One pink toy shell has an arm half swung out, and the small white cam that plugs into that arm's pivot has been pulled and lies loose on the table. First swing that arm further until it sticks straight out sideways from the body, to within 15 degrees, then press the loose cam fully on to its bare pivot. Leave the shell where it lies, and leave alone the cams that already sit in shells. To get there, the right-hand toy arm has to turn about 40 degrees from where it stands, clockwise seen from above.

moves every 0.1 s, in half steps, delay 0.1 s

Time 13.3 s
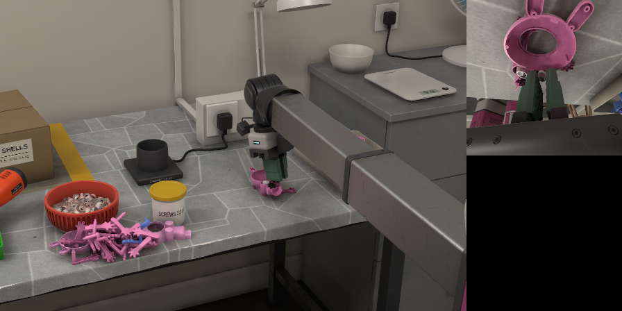C526 R524695629517597485567500574009e528648614

R504498498
R506500498
R505500496
R505498496
hold
hold
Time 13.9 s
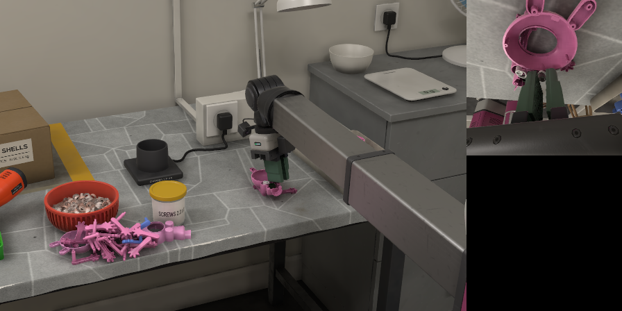C526 R525695628517597485567500574009e528649613

hold
R502498499501500502500
R502500499504500505500
R502500499511502511500
R504500498516502517500
R504498498519502520500
R502498499519502520500
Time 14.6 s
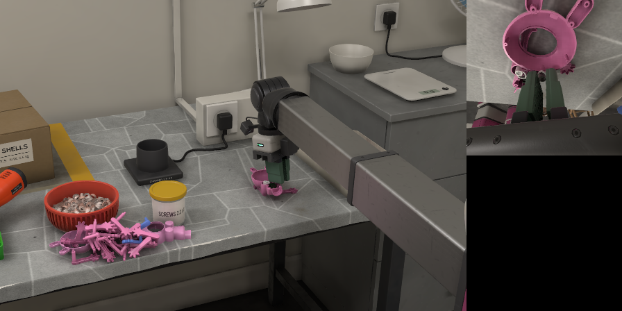C526 R525695628510599491568500574009e532649610

R502498499512502514500
hold
hold
hold
R502498499
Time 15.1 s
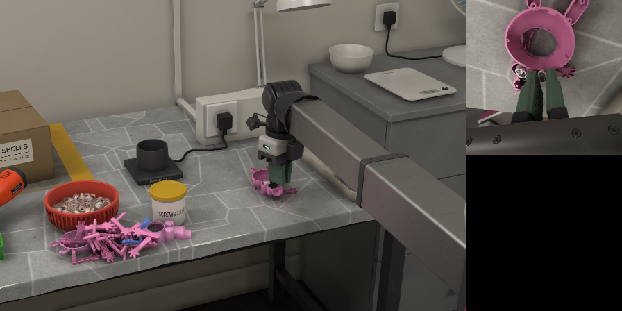C526 R526696628500600500568500573009e536648605

R502500499
R502504499
R502504499
R502502499
hold
hold
R502500499
R502498499
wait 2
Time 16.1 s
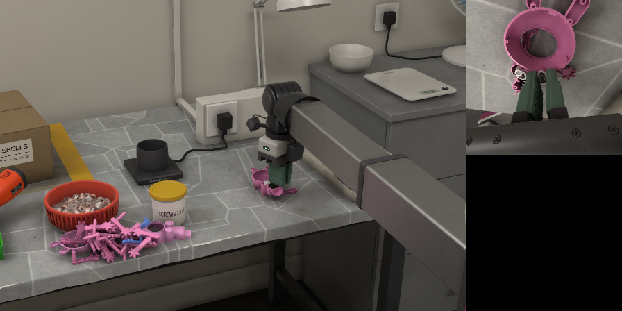C526 R526696628500600500568500573009e536649605

hold
R502498499500500500510
R502498499500500500504
R503498501
hold
R503494501
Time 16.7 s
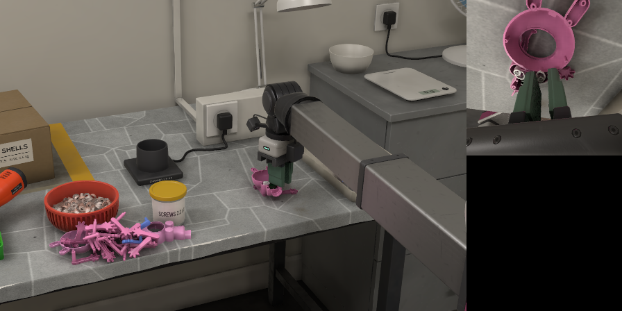C526 R526696628500600500568500573013e537649605

R502478499
R502460499502500499500
R502442495510500504500
R504432490521500509500
R508426484529500512500
